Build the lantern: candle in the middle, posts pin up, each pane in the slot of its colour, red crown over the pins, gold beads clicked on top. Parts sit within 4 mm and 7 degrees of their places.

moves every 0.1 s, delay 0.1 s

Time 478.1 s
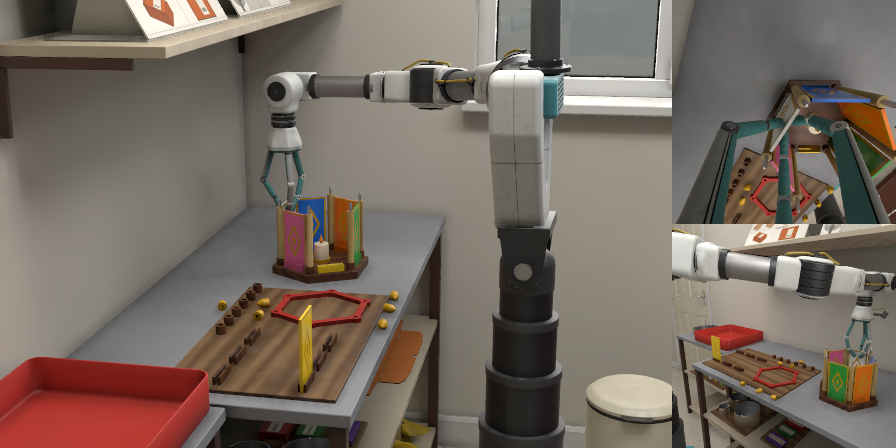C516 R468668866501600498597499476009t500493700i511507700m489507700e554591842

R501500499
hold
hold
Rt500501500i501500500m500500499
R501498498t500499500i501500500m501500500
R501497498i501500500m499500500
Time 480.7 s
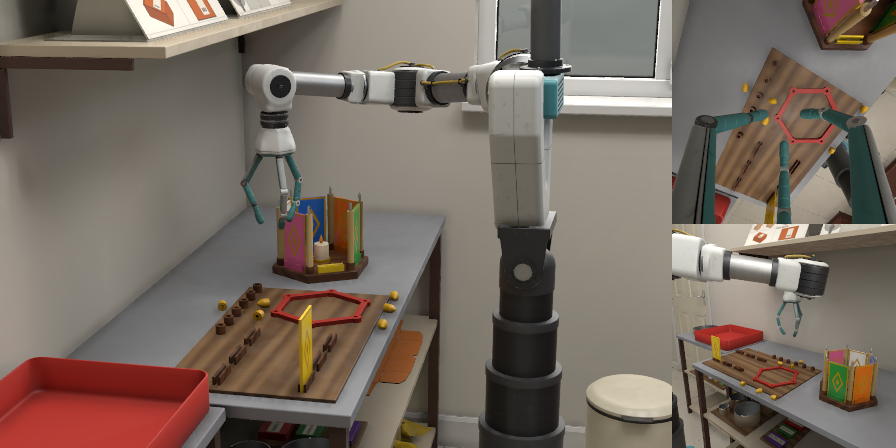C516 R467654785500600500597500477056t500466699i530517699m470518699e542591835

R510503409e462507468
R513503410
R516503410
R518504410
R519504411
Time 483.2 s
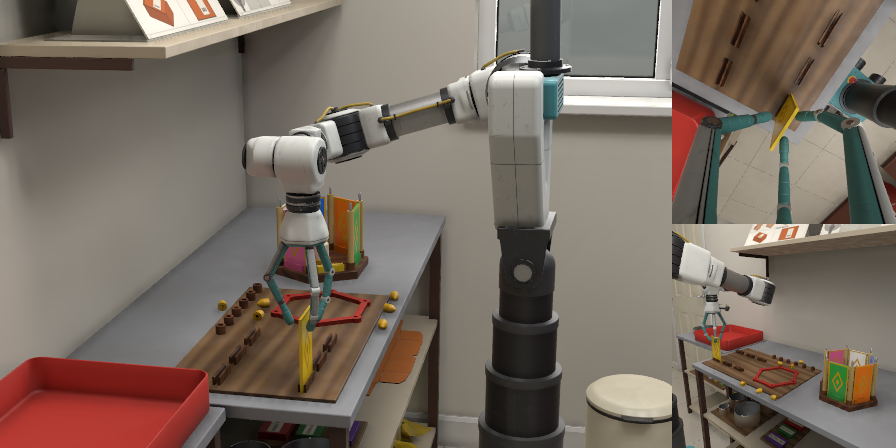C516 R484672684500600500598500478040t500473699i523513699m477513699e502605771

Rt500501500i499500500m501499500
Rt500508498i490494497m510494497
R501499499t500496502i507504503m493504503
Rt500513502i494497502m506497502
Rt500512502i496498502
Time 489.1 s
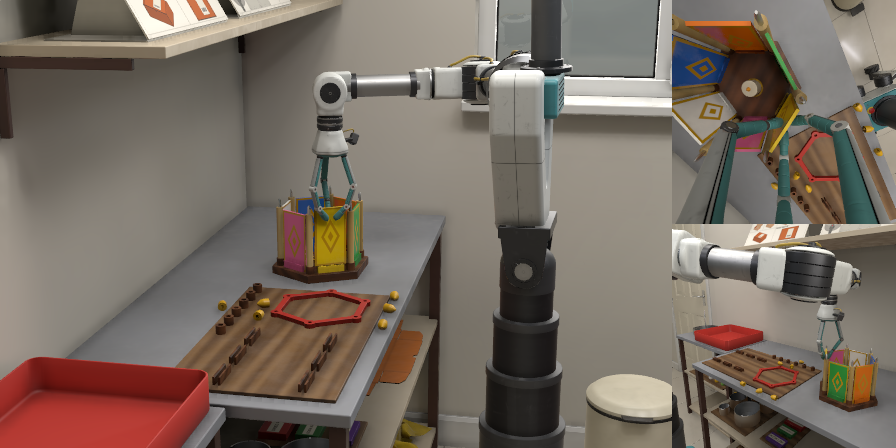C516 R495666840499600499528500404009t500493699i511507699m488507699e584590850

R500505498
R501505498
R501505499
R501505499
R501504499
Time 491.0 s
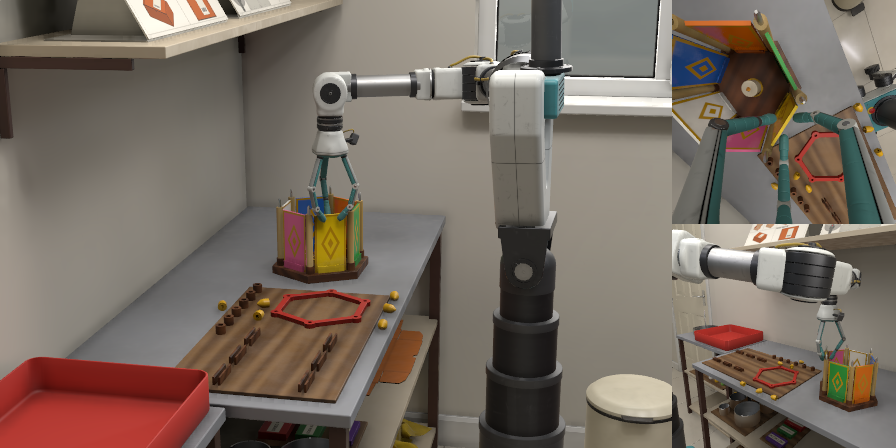C516 R495663839499600500528500404042t500474700i524514700m475514700e584589850

R511482459t500483500i516509500m485509500
R514490442t500483500i516509500m484509500
R514497428500499500500t500483500i516509500m484509500
R509501420t500483500i515509500m485509500
R499504417t500483500i515509500m485509500e465511493
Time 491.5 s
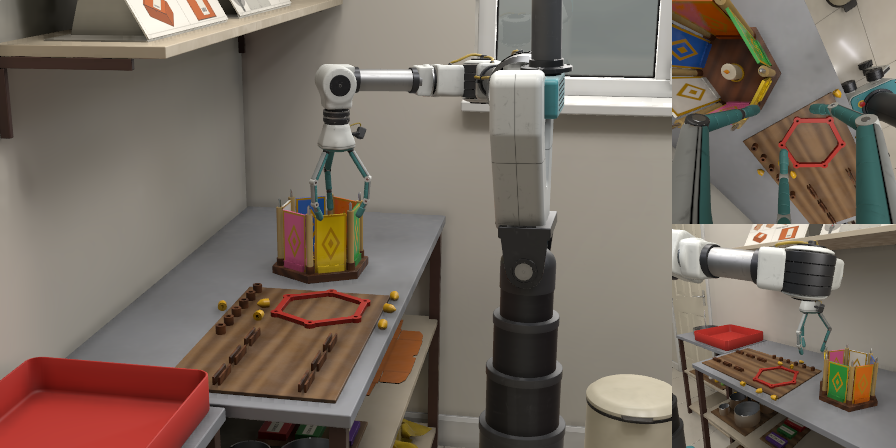C516 R499659817499600500528501404099t500446700i549528700m451528700e582590850

R489506417500499499500t500483500i515509500m485509500e451514489
R481511423500499499500t500483500i515508500m485509500
R477518431t500484500i515508500m485509500
R479531445t500484499i515508499m485508499
R483544459t500484499i515509499m485508499
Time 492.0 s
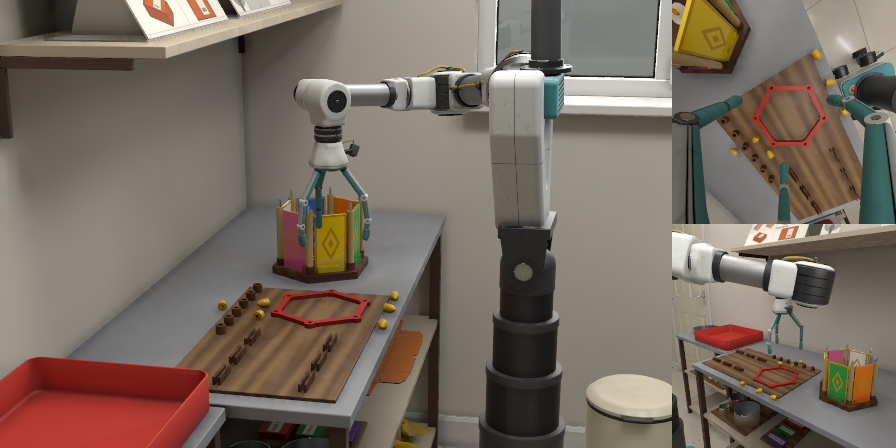C516 R493664790500600500529500404149t500421700i571541700m429541700e565595845

R490558475t500485500
R496567486i505503500
R499562494
R501551498
R501531499
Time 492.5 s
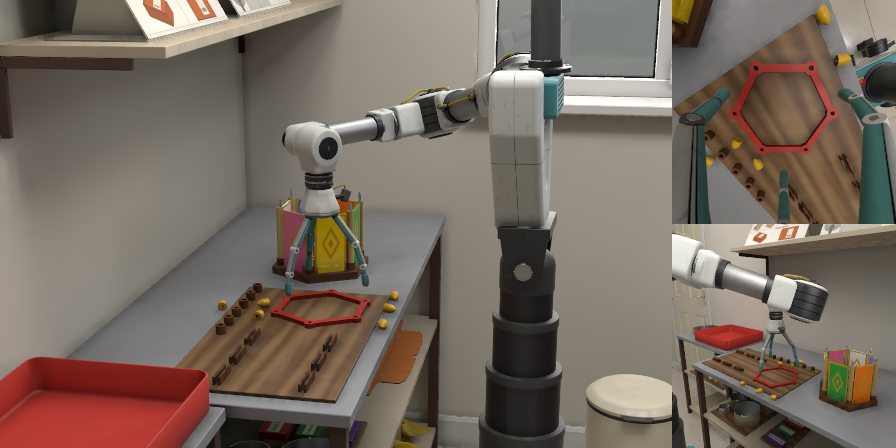C516 R489687781500600500529500404175t500403700i584548699m416548699e556606839

hold
hold
R500500499
R500499499
R500499499500499500500
hold
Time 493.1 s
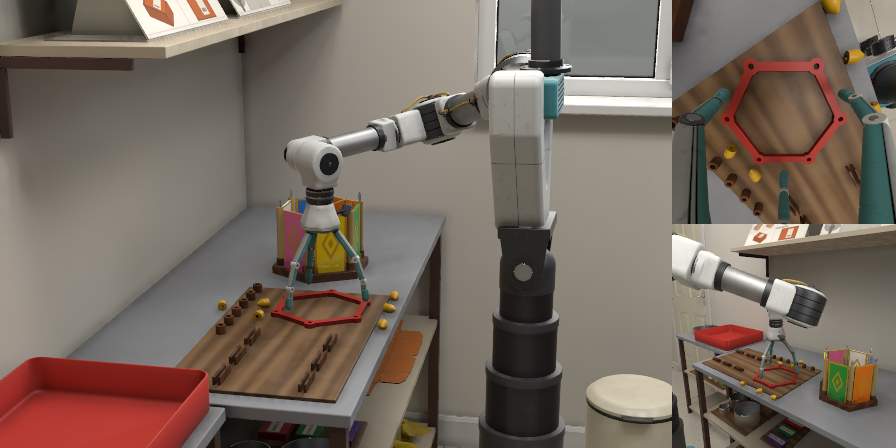C516 R490693781500600500529500404175t500403700i584548699m416548699e557609838

hold
hold
Rt500499499i501501499m499501499
Rt500492496i508504496m493505496
Rt500482490i516509490m484509490
Rt500477486i520512486m480512486
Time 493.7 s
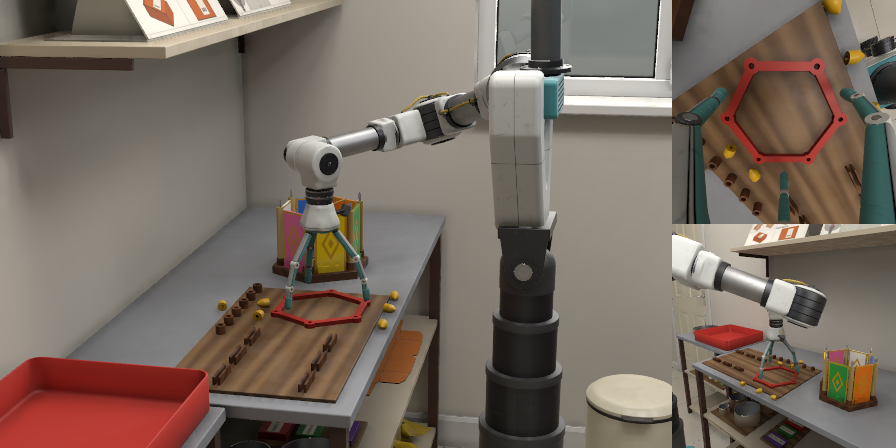C516 R489693781500600500530500405175t500394695i591552695m409553695e557609838

Rt500481488i517510487m483509487
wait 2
Rm499501499
hold
R501504499t500507502i494496503m506497503
R501514499t500513506i489494507m511494507e501502499
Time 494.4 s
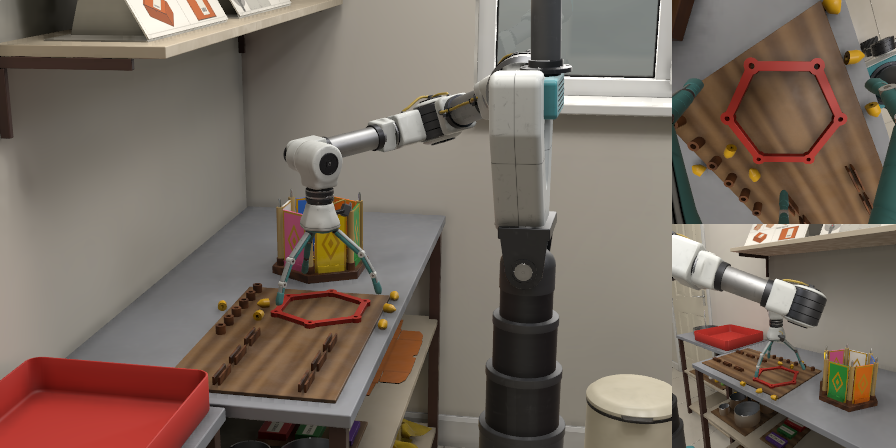C516 R489693781500600500530500405175t500375683i608562682m393562682e557609838

R501521499t500512507i490494507m511494508
R501521499t500511508i491495507m509495508
R501515498t500512508i490494507m510494508
Rt500513508i489494508m511494508
Rt500512505i490494507m511493506
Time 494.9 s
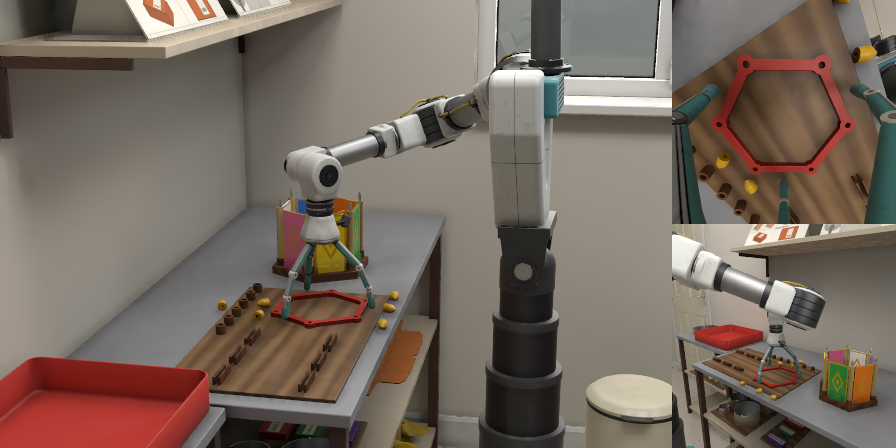C516 R490700781500600500530500405175t500394694i594554692m407554693e557611837

Rt500504503i491495505m509495504
Rt500498499i496498502m499500500
Rt500507502i491495503m508495503
Rt500517504i481489506m520489506
Rt500524506i470483508m531483508
Ri470483508m530483508
Rt500521506i470482508m529482508
hold
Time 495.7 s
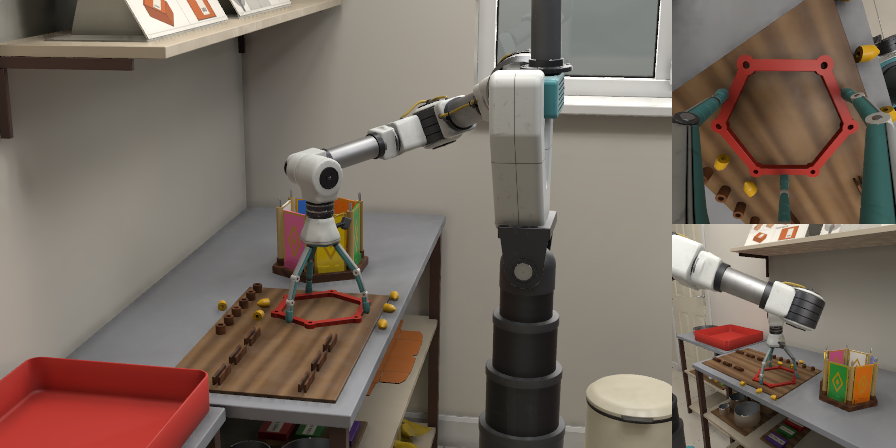C516 R490701781500600500530500405175t500403698i585549698m415549698e556611837

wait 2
R501500499500501500500
R501492499
R501480499
R500460499
R500439499
R501425499i470483508m530483508
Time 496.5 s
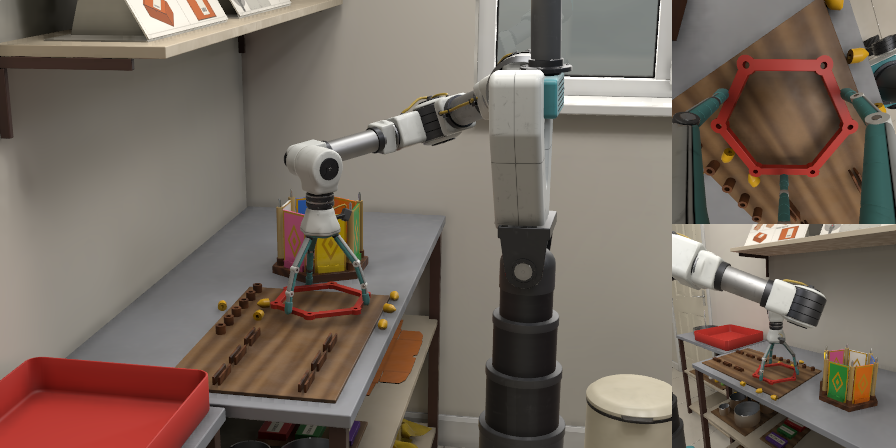C516 R490691781500600500529500404175t500403698i585549698m415549698e557608839

R500417500
R501421506
R501429516
R501441533
R500454552e527473516
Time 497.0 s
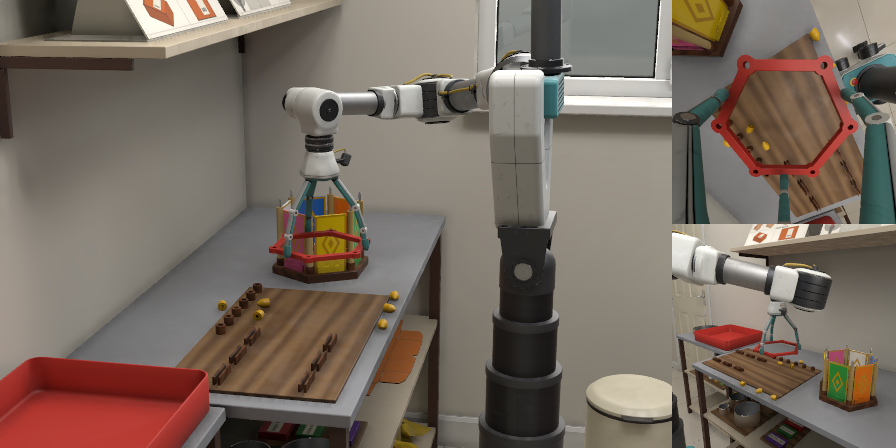C516 R489663784499600500529500404175t500403698i584549698m415549698e556599841

R500466569
R500478580
R500487585500501500500
R500492586
R500495587i469484508
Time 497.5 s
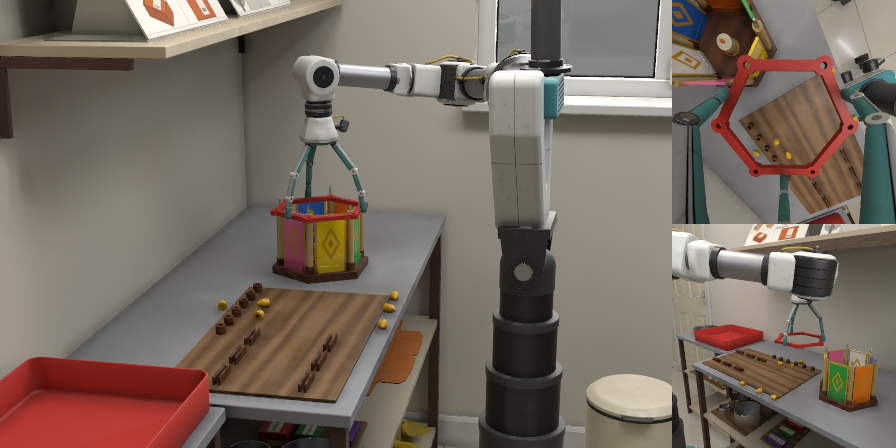C516 R489652813500600499529499404175t500403698i584549698m415549698e569590848

R500496587501501500500
R500497585
R500500582
R500504570
R500509554
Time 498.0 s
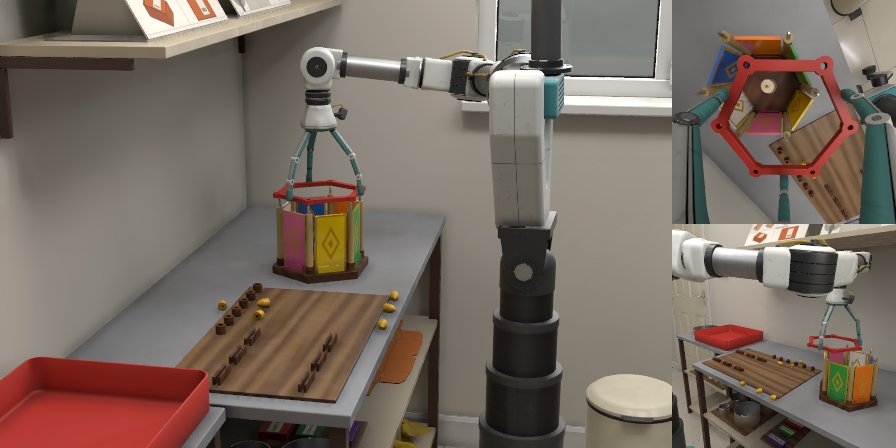C516 R489652848500600499528499404175t500403698i584550698m415549698e577587850

R500509534
R500506517
R501502505
hold
R501499498501501500500i470483508m531484508
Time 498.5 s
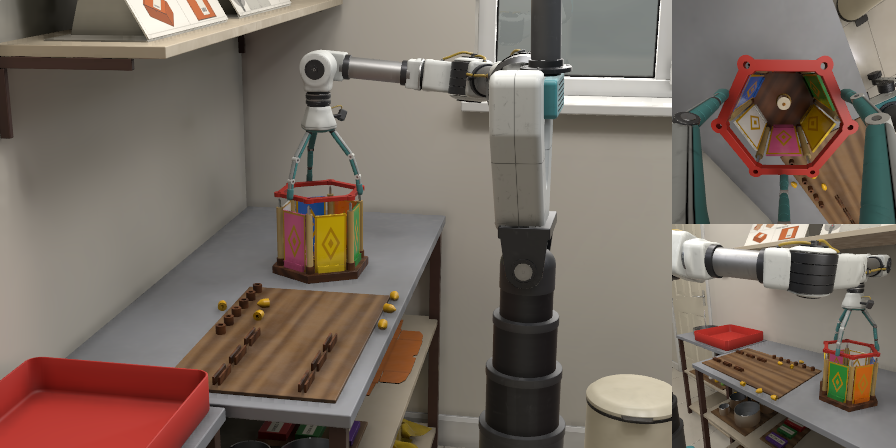C516 R489655860500600500528500404175t500403698i584550698m415549698e577588850

hold
hold
hold
R501498499501500501500
R501499499
R501501500
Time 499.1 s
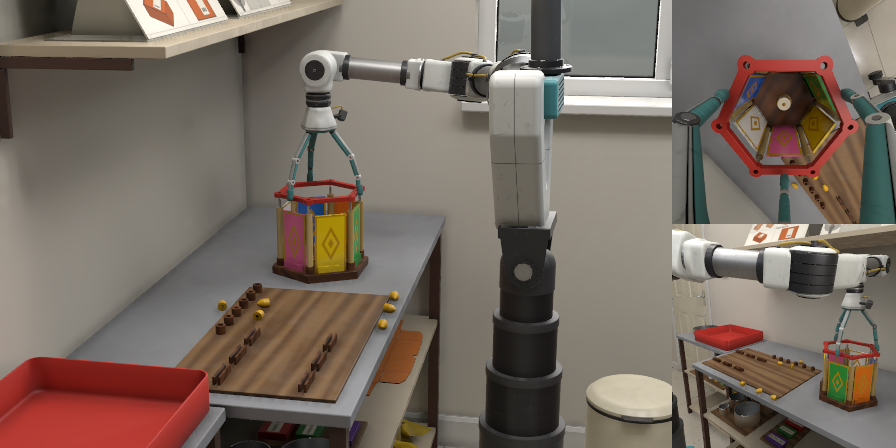C516 R488655860500600500527500404175t500404698i584549698m415550698e577588850

R501503499
R501504499
R501505499
R501505499
R501505499
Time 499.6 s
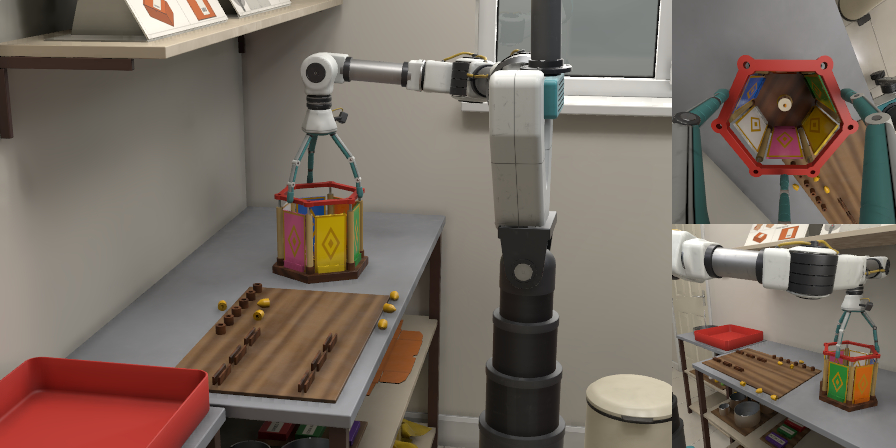C516 R489657861499600501527501404175t500404698i584549698m415550698e578588850

R501505498
R500505498
R500505498
R500505499
R501505499t501520505i469484508
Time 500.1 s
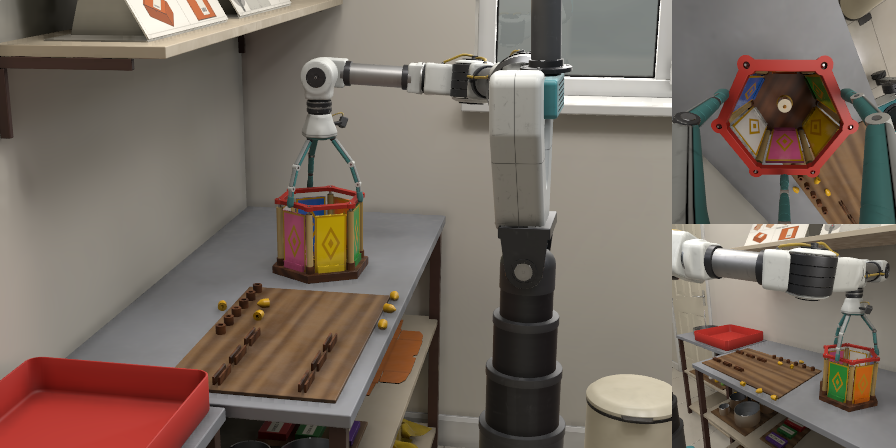C516 R489659861499600501527501404175t500404698i584549698m415550698e578589850

R501505499
hold
hold
hold
Rt501514504i477488507m522488507
R501498498t500505502i492496503m507496503
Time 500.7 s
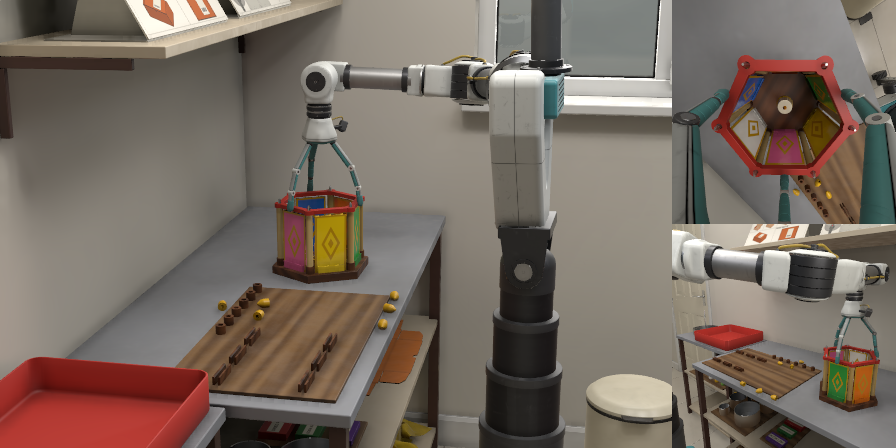C516 R489662861500600501527501404175t500404698i584550698m415550698e578590849

R501497498t500499500i501500500m499500500
Rt500499500i501500499m499500499
R501495499t500498500i502501499m499501499
R501491499t500498500i502501499m499501499
R501481499t500494497i505503496m495503496
R501472498t500490494i508504494m491504494e499490501
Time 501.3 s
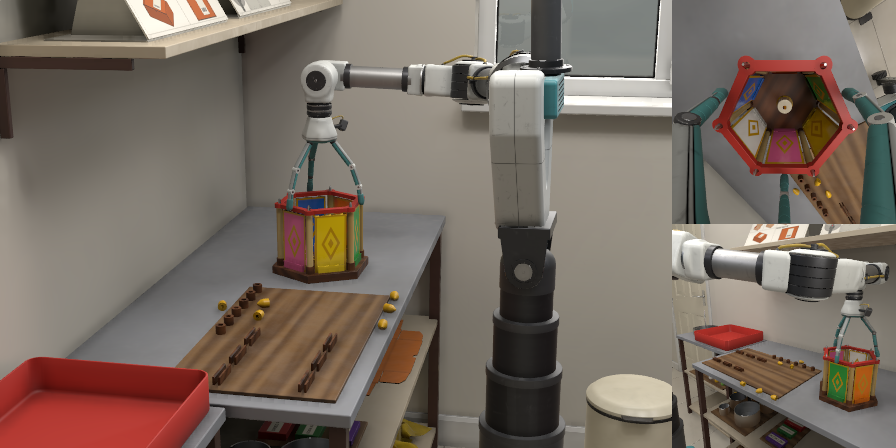C516 R489661861499600501527501404175t500401698i587551697m413551697e578589850

R500466498i506503495m493503495
R500467498t500496497i503501498m497501498
R500476498m501499501
Ri500499501m501499501
hold
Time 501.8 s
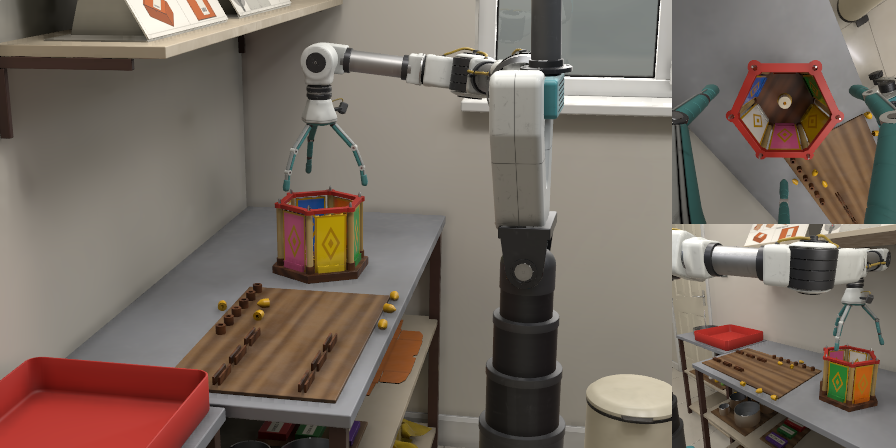C516 R488649861499600501527501404175t500391692i594555692m406554692e578585850

hold
R501498499
hold
R499500492500498499500t500506504i495497504m504498504
R496502480501496497500t500512507i490494507m509495507
R490506461502492495500t500512507i489494507m511494507
R485510442502489492500t500512504i488494504m513493504
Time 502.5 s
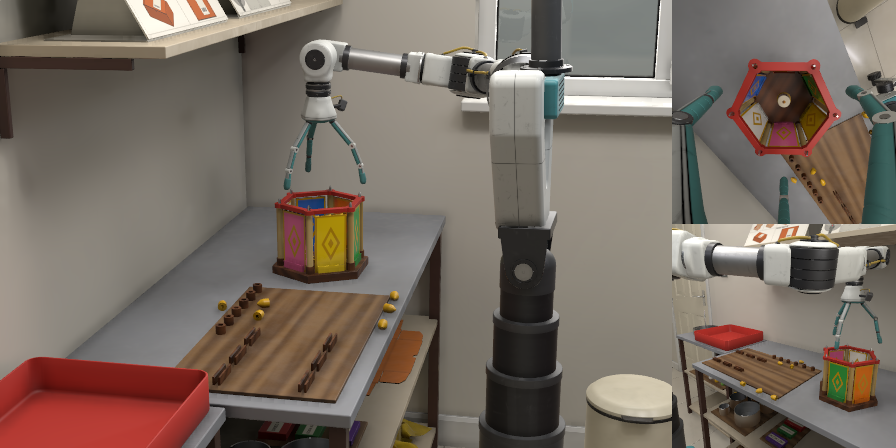C516 R488649858501600501530501404175t500400698i587550697m412551697e575586849

R480513427502486489500t500511501i489494501m512493501
R479516418502484487500t500511500i490494500m510494500
R477516414502483486500t500510500i491495500m510494500
R477516412502483486500t500511500i491494500m510494500e434502471
R475516413501483485500t500511500i491494500m510494500e430491465
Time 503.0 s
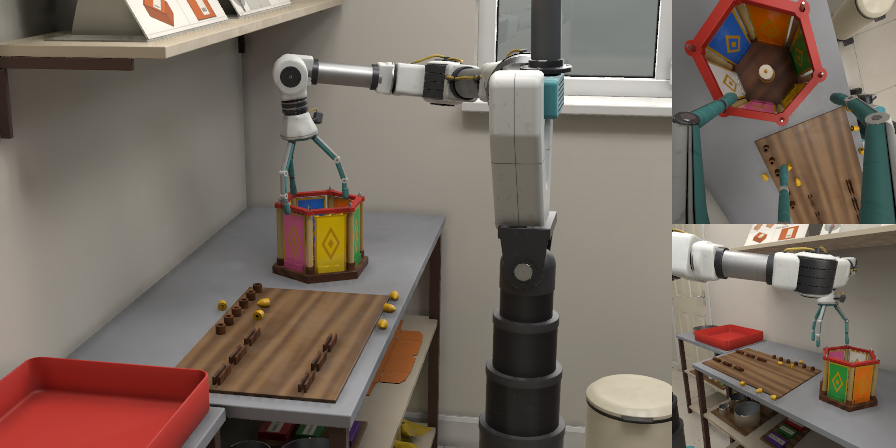C516 R481655832514599505546498411153t500417700i572541700m429541700e559589844

R471517415500483485500t500510500i491495500m510494500e425484456
R465517421500484485500t500511500i490495500m510494500e423484446
R458518430499485486500t500511500i490495500m510494500e424490436
R456522442499486488500t500510500i490494500m510494500
R459532455499489490500t500511500i490494500m511494500
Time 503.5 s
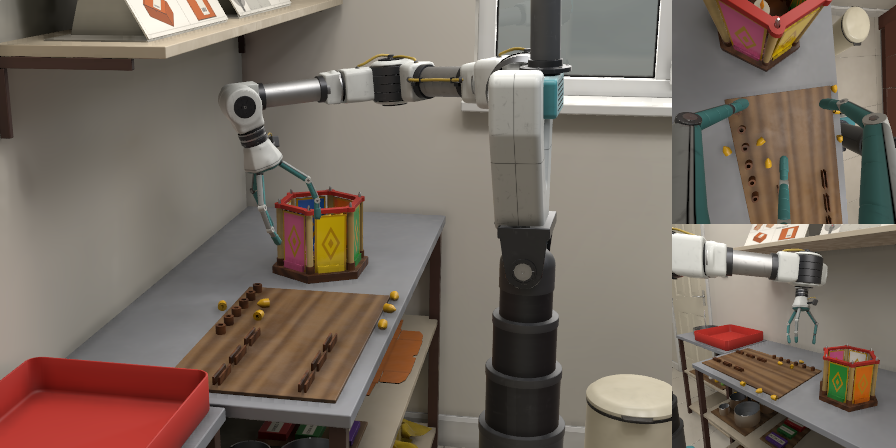C516 R470662799533594511564487424116t500435700i556533700m445532699e528585825

R468546468499492493500t500511500i490494500m511494500
R480561480499495496500t500511500i490494500m511494500
R489566489t500511500i490494500m510494500
R496560496t500512500i490494500m510494500
R499543498500499501500t500512500i490494500m510494500
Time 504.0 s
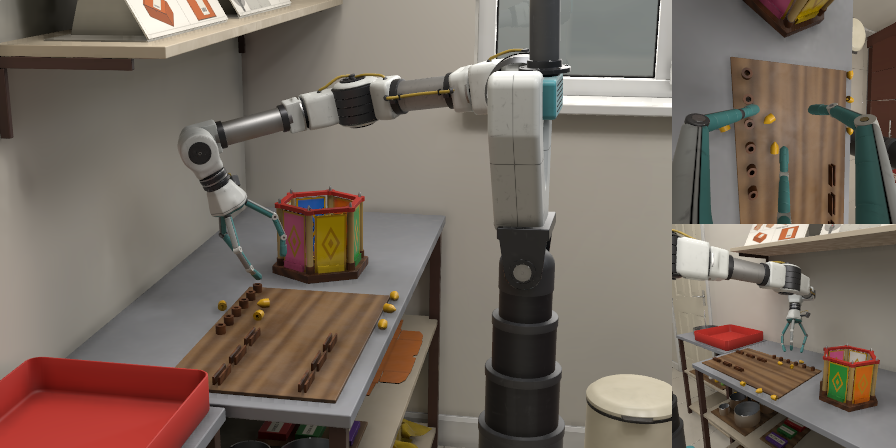C516 R458684786542590514570478432076t500455700i539522700m463521699e510597800

R501524499t500512500i489494500m510494500
Rt500513500i489494500m510494500
Rt500506498i493496498m507496498
Rt500522493i474485491m526485491
Rt500502500i498498500m501500500
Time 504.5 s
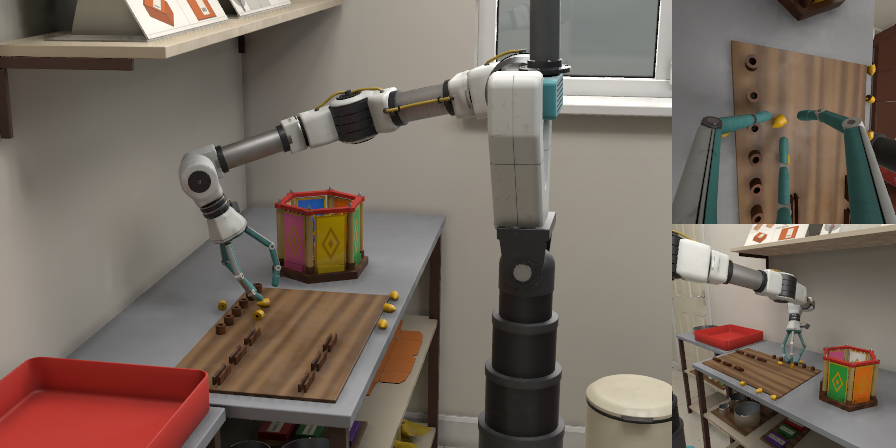C516 R457692786541590514571478433040t500472699i523514699m478512698e510600798

Rt500513497i485491496m514492496
R501499499t500491504i511506505m487507505
R504505499500501500500t500494502
R507511500500502500500
R509516501
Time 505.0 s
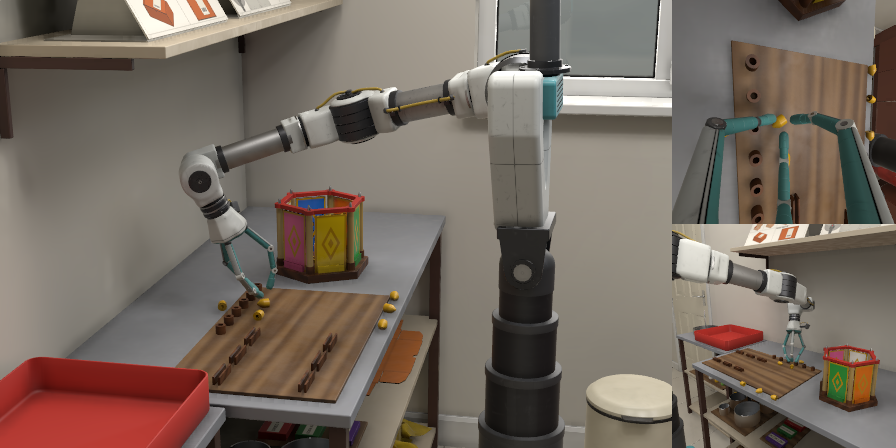C516 R458693786541590514571478433035t500475699i520511700m479511699e511601799

R509515501i501501500
R507511500
hold
hold
hold
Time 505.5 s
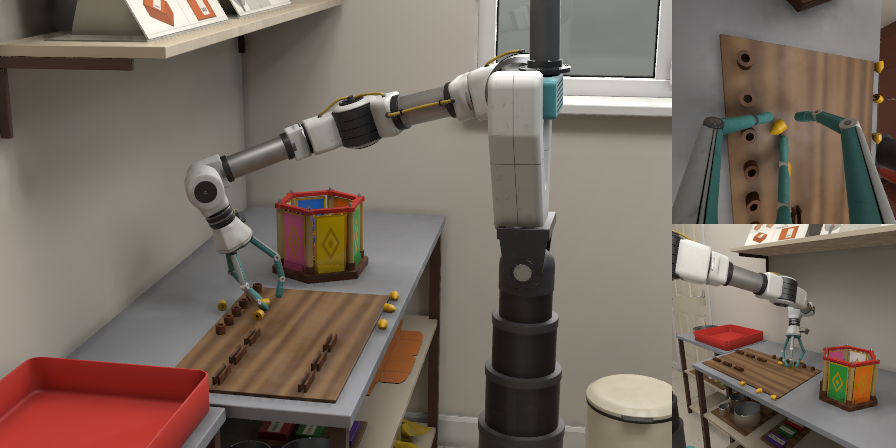C516 R460698787542590513570478432038t500474699i522513700m478512700e512603800

Rt500510500m505498500
Rm516491499
Rt500509500m515492500
Rt500503500m506497500
Rt500504499m500498499
Rt500506499m497497498
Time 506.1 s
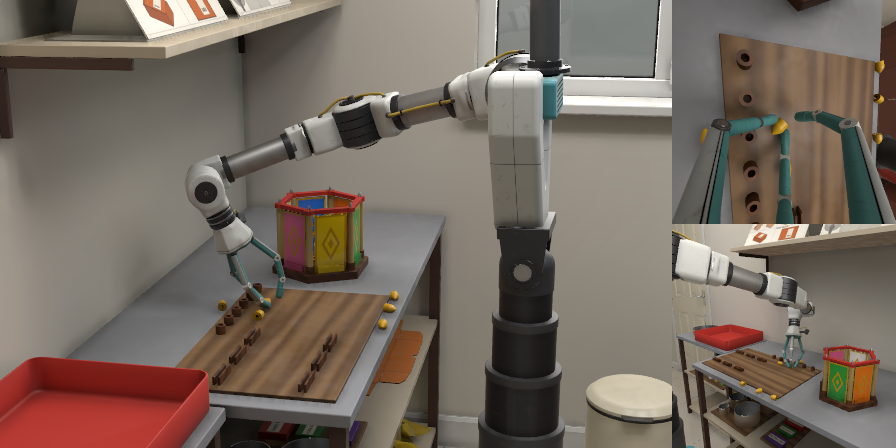C516 R460698787542590513570478432025t500482700i522513700m489508701e512603800

Rt500508498m497496497
Rm498495497
Rt500506498m501494497
Rt500502499m506493498
hold
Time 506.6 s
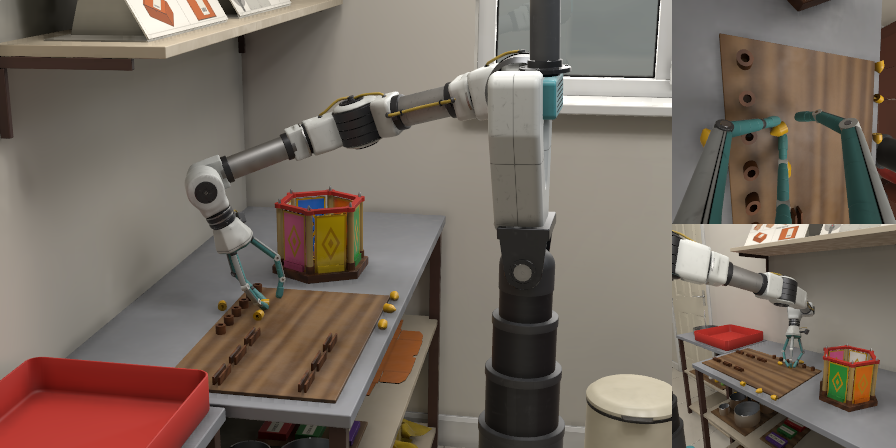C516 R460698787542590513570478432026t500487699i522513700m481508699e512603800

hold
Rt500484500m492505500
Rt500486498m487507499
Rt500486498m485509499
Rt500498500m498503500
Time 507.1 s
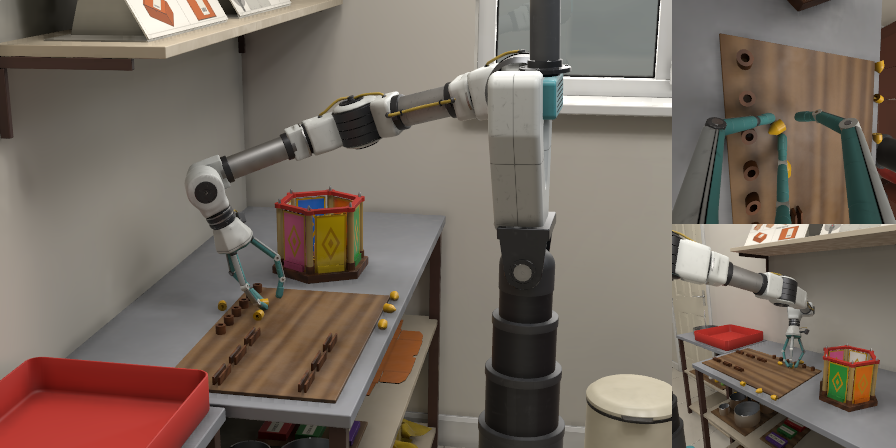C516 R460698787542590513570478432038t500474699i522513700m477510698e512603800

Rt500503502m506499502
Rt500505502m513495503
Rt500504501m511495502
Rt500502500m503498500
Rm497501499
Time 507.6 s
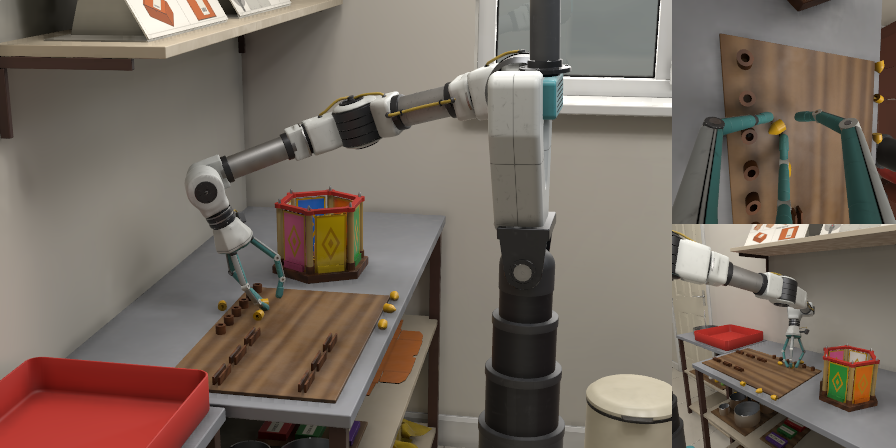C516 R460698787542590513570478432033t500475700i522513700m483510700e512603800

hold
hold
Rm499501500
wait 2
R498492498t500498500m499501500
R495486497
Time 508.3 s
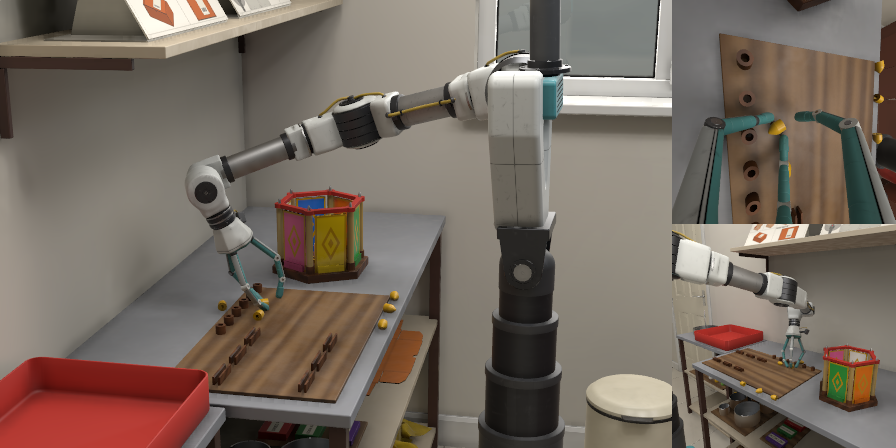C516 R460698787542590513570478432036t500476699i522513700m479512699e512603800

R492481496t500499500m499501500
R493481496
R495486497
hold
hold
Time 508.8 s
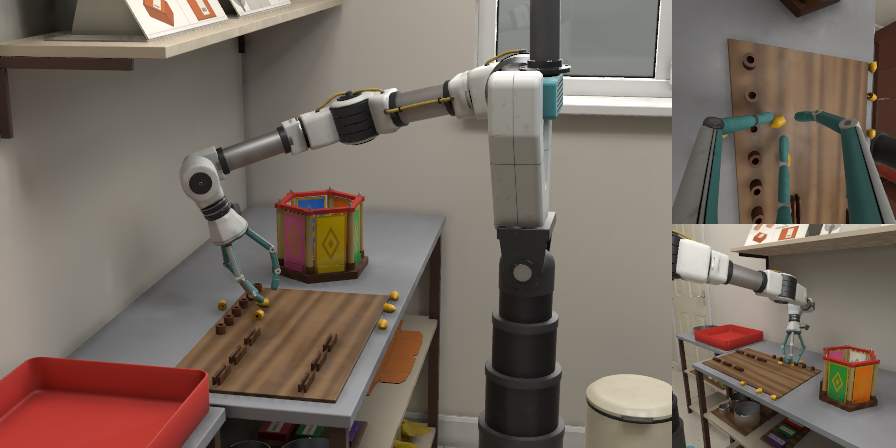C516 R457693786542590513570478432038t500474699i522513700m478513700e510600798

hold
R501498499
hold
R501500500500503500500
R502504501501509500500
R505510502501511500500
R509517502
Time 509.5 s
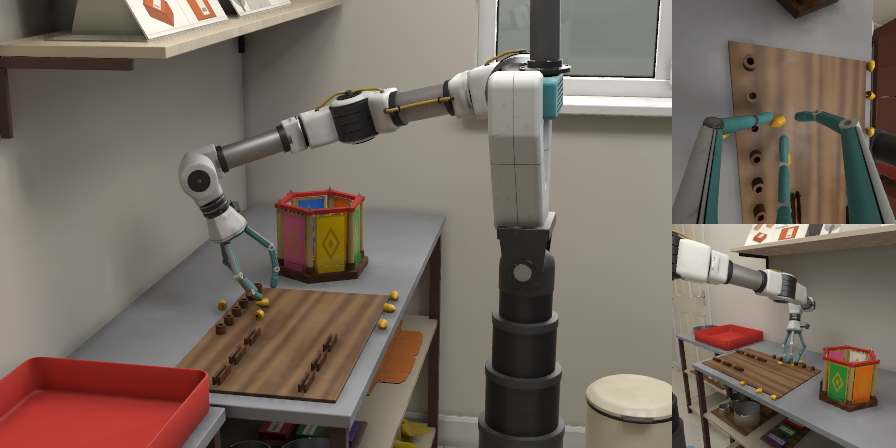C516 R457693786542590512567478430038t500474699i522513700m478513700e510601798

R510517502500504500500
R508512501
R504505500
hold
hold
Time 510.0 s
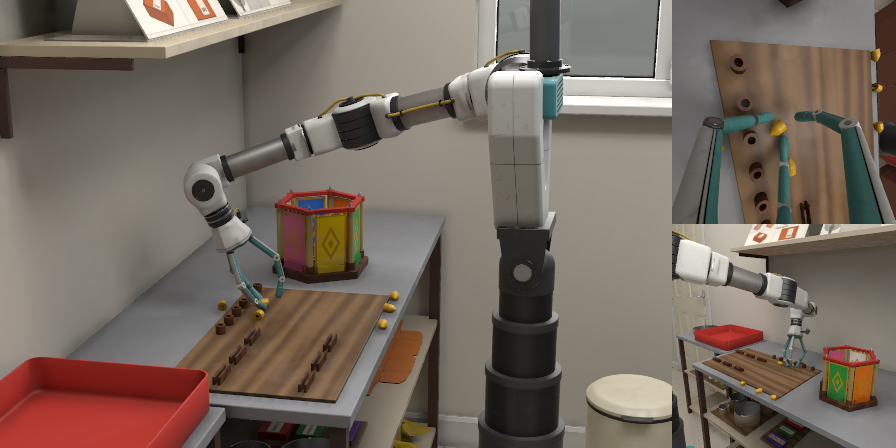C516 R460698787543590509562478425038t500474699i522513700m478513700e512604799

hold
Rt500510500m509495500
hold
Rt500508500m507496500
hold
Rt500503500m502498500
